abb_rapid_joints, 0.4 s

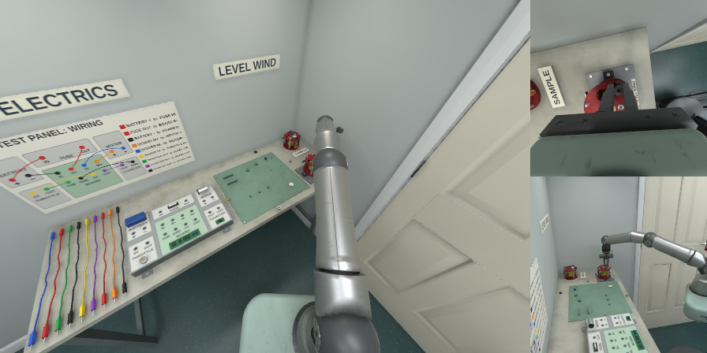R joints 1 66 -18 41 4 65 52, 780 -141 102, 13 -24 -96, -87 -48 0, 15. Torso joints 530. Head 2 45. Camera 14 153 719, 70 3 -71, 4 -100 0
MoveAbsJ [0.9,66.2,-18.3,40.7,4.5,65.1,52.2], vmax, fine, tool0;
g_MoveTo 15.4;
Set_torso [529.6];
Set_head [2.2,45.4];

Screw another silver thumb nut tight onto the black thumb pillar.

MoveAbsJ [1.1,72.1,-21.8,29.1,5.9,74.7,70.1], vmax, fine, tool0;
g_MoveTo 25.4;
